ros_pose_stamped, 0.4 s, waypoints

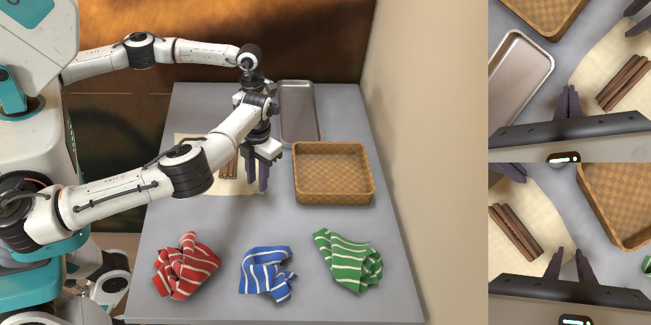R 572 -65 25, 4 2 -100, 47 -88 0, 31. L 646 120 15, 8 -15 -99, -89 -46 0, 2. Base. Camera 249 -898 938, 24 69 -68, 95 -32 0
right_pose: {position: {x: 0.5720, y: -0.0647, z: 0.0253}, orientation: {x: -0.970, y: -0.241, z: -0.020, w: 0.003}}
right_gripper: {position: 0.0310}
left_pose: {position: {x: 0.6462, y: 0.1204, z: 0.0149}, orientation: {x: 0.852, y: -0.516, z: 0.073, w: 0.045}}
left_gripper: {position: 0.0021}
base: {forward: 0.0000, left: 0.0000, turn_left: 0.000}

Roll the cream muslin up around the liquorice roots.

right_pose: {position: {x: 0.5704, y: -0.0693, z: 0.0179}, orientation: {x: -0.964, y: -0.264, z: 0.002, w: 0.000}}
left_pose: {position: {x: 0.6461, y: 0.1198, z: 0.0129}, orientation: {x: 0.852, y: -0.516, z: 0.072, w: 0.046}}
left_gripper: {position: 0.0053}
